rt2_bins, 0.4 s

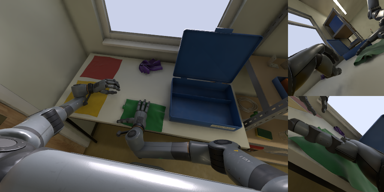R 428 91 767, 38 -1 -92, 92 -3 38, 96, tips 124 1 32, 33 143 96, 6 153 101, -22 145 97. L 546 265 853, 27 -76 -59, -21 55 -81, 24, tips 17 -26 124, 25 -67 125, 6 -67 125, -14 -67 121. Base. Head 10 56. Camera 120 12 1477, 55 10 -83, 17 -99 0

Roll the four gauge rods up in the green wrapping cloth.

0 131 128 128 128 128 128 0 128 128 128 128 128 128 128 128 128 128 128 128 128 128 128 128 128 128 191 128 128 128 128 128 128 128 128 128 128 128 128 128 128 128 128 128
